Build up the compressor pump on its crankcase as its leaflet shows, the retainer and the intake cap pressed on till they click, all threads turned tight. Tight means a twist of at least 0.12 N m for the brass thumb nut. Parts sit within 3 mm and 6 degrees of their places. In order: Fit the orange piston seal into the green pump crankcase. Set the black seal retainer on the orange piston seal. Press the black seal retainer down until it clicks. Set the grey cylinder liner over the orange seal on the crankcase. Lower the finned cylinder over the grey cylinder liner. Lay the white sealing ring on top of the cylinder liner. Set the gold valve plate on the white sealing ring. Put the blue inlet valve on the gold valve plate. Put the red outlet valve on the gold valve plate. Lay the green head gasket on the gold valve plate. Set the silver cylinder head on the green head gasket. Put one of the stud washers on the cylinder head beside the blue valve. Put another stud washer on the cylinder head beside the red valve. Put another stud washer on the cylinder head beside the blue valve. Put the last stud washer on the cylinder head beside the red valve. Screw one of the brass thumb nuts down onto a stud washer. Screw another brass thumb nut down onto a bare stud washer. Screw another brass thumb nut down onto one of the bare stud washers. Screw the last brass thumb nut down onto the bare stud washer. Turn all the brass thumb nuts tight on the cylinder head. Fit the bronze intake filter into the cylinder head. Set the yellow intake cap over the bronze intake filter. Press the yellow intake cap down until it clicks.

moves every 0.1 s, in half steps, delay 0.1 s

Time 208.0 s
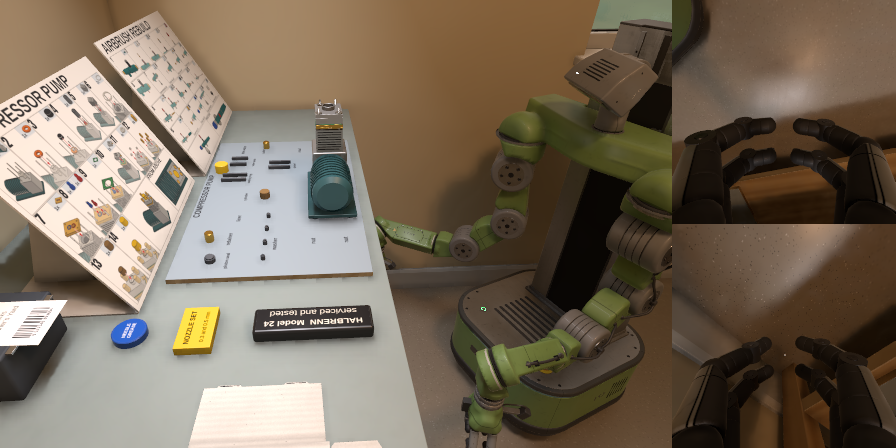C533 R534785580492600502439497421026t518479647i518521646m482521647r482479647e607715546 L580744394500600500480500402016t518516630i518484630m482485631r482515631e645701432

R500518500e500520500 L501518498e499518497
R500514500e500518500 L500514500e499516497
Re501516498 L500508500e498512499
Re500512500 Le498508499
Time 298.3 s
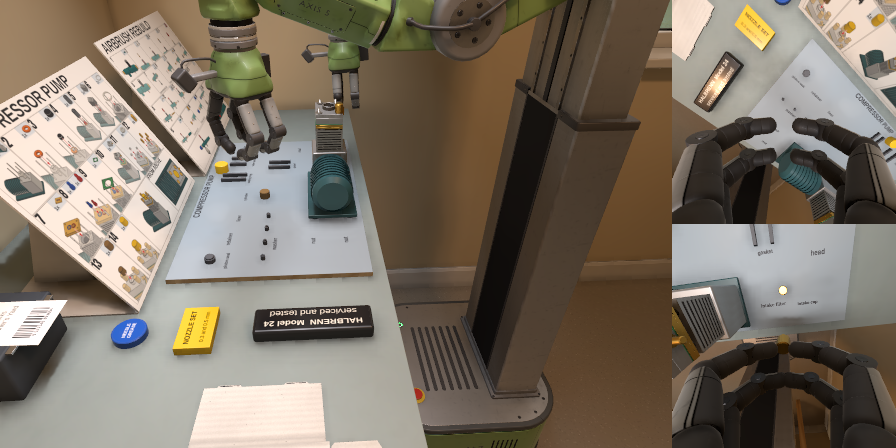C533 R506578497509600501491500600010t518487631i518513631m482506630r482495630e574524517 L467568400500600500431500573015t519515631i518484631m482485630r482515630e541524411

R471400449502418496500e441450486
R463430433502422496500e429468477 Le500500500
R455458425502434496500
R464482440501454498500
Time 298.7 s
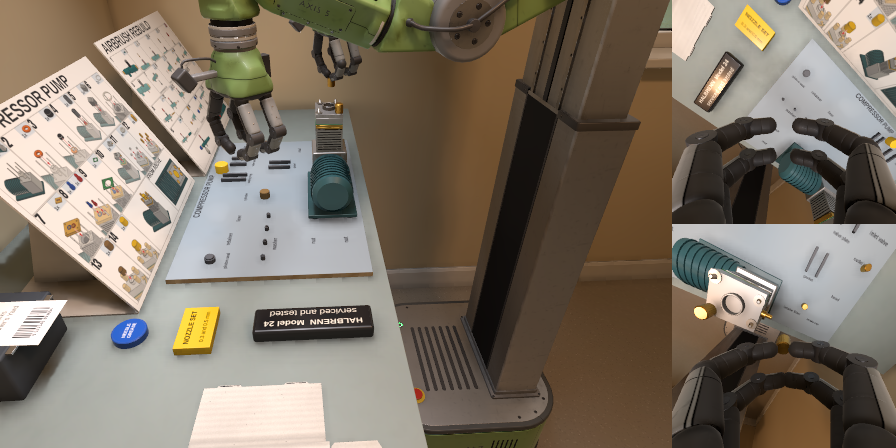C533 R499563484509599507441500581010t518487631i518513631m482506630r482495630e561516512 L467568400500600500431500573015t519515631i518484631m482485630r482515630e541524411

R479492461498472499500
R494498484498486499500
hold
hold
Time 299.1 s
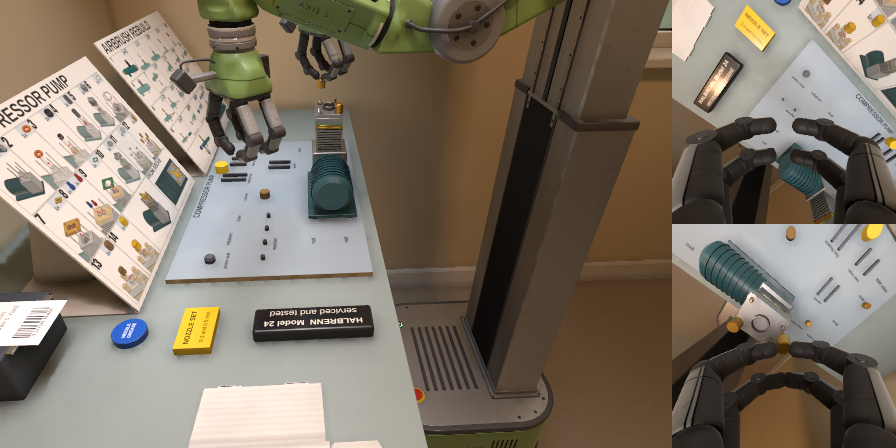C533 R496562479509599509431500572010t518487631i518513631m482506630r482495630e557514510 L467568400500600500431500573015t519515631i518484631m482485630r482515630e542524411

R502500501
R500500500
hold
hold
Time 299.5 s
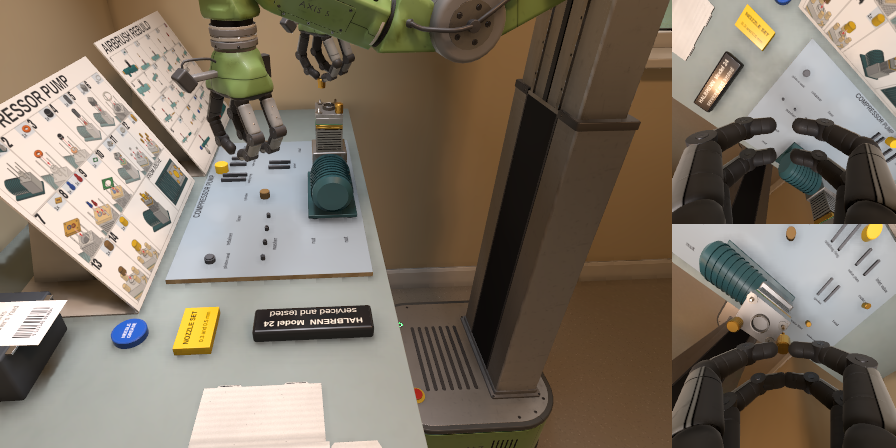C533 R496562479509599508431500572010t518487631i518513631m482506630r482495630e557515510 L467568400500600500431500573015t519515631i518484631m482485630r482515630e542524411

hold
hold
hold
R501508498
R498520495
